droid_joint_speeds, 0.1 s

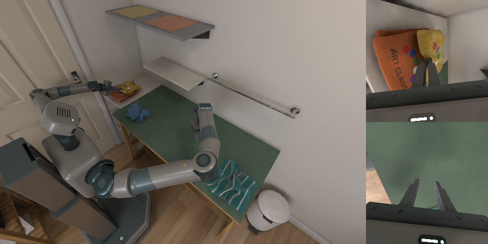R joints 114 47 -109 92 -74 89 -27, 637 -326 136, 0 0 -100, 94 -35 0, 45. L joints 87 92 -96 108 -121 30 -54, 632 608 75, 83 0 -55, 55 3 83, 7. Torso joints 537. Base. Camera 59 -665 995, 52 44 -73, 66 -75 2

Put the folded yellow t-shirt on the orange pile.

[0.00, 0.00, 0.00, 0.00, 0.00, 0.00, 0.00, 0.65, 0.06, 0.01, 0.12, 0.03, 0.22, 0.23, -0.16, 0.95, 0.000, 0.000, 0.000, 0.00]
